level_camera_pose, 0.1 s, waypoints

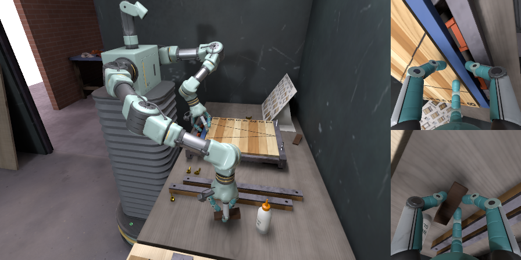R 80 617 532, 0 100 0, -1 0 100, 30, tips 0 -27 146, 16 13 143, -16 13 144. L 37 567 1066, 37 93 -9, -90 38 21, 44, tips 0 29 147, 26 -15 147, -27 -15 147. Base. Camera 663, -1 48 88, 100 3 0
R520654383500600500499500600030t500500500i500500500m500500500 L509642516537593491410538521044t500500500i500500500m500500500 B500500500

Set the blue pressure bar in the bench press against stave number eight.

R520652383500600500499500600015t500516494i500489498m502487497 L512642516540591491411541520042t500501500m501500500
